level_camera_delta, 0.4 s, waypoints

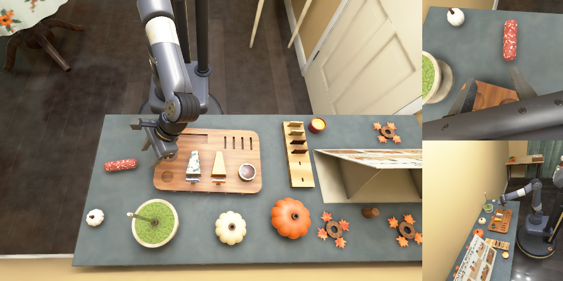R -177 625 228, -53 80 -27, -46 0 89, 55. Base. Camera 734, 2 91 41, 100 -2 0

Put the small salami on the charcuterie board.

R400549505500536500500 B500500500
